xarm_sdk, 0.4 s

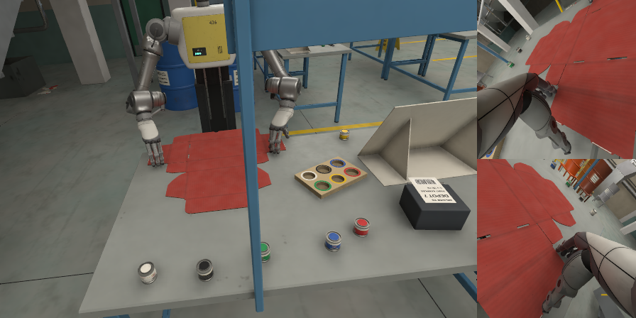R 591 -255 820, -4 -9 -100, 94 34 -7, 104, tips 9 -10 133, 25 112 135, 7 111 135, -11 113 131. L 599 267 820, -1 11 -99, -77 64 7, 104, tips 9 10 133, 24 -112 135, 7 -112 135, -11 -113 131. Base. Camera 1621 50 1409, -84 3 -54, 8 99 -8
right.set_servo_cartesian([590.7, -255.0, 819.6, -175.9, 4.0, 110.3])
right.set_gripper_position(850)
right.move_thumb(8.7, -10.1, 133.0)
right.move_index(25.3, 112.0, 135.0)
right.move_middle(6.7, 111.3, 135.4)
right.move_ring(-11.4, 113.1, 131.3)
left.set_servo_cartesian([599.3, 267.2, 819.8, 175.7, 4.3, -130.1])
left.set_gripper_position(850)
left.move_thumb(8.7, 10.1, 133.0)
left.move_index(24.3, -111.8, 135.0)
left.move_middle(7.1, -111.8, 134.9)
left.move_ring(-11.4, -113.2, 131.3)
base.move(0.0, 0.0, 0.0)

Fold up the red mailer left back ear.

right.set_servo_cartesian([589.9, -251.5, 830.6, -175.3, 4.0, 110.8])
right.set_gripper_position(783)
right.move_thumb(9.8, -3.0, 134.0)
right.move_index(24.5, 106.2, 135.9)
right.move_middle(6.6, 106.1, 135.5)
right.move_ring(-11.4, 108.1, 131.3)
left.set_servo_cartesian([600.9, 265.7, 832.4, 175.5, 4.0, -130.6])
left.set_gripper_position(778)
left.move_thumb(9.8, 3.1, 134.0)
left.move_index(24.7, -105.2, 135.5)
left.move_middle(6.9, -105.8, 135.8)
left.move_ring(-11.4, -108.2, 131.3)
base.move(0.0, -0.1, 0.0)
